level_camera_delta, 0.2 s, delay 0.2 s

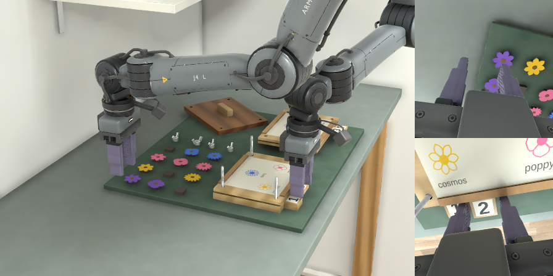R 193 695 1292, 0 100 0, 41 0 91, 44. L -188 664 1334, 0 100 0, 37 0 93, 44. Base. Camera 737, 0 41 91, 100 1 0

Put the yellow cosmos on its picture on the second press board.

R507466515 B500500500
